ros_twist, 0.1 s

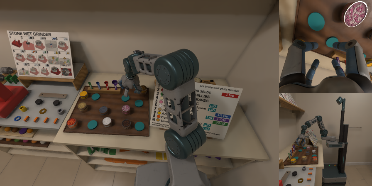R 589 288 962, 25 15 -96, 19 96 20, 68, tips 0 -43 157, 43 0 157, 0 44 157, -44 0 157. Base. Head 5 48. Camera 19 170 1566, 67 6 -74, 9 -100 0

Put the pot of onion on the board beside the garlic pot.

twist: {linear: {x: -0.233, y: 0.010, z: -0.002}, angular: {x: -0.04, y: -0.06, z: 0.35}}
gripper: {position: 0.068}
thumb: {thumb_x: 0.000, thumb_y: 0.000, thumb_z: 0.000}
index: {index_x: 0.000, index_y: 0.000, index_z: 0.000}
middle: {middle_x: 0.000, middle_y: 0.000, middle_z: 0.000}
ring: {ring_x: 0.000, ring_y: 0.000, ring_z: 0.000}
cmd_vel: {linear: {x: 0.000, y: 0.000}, angular: {z: 0.00}}
head: {pan: 0.00, tilt: 0.00}
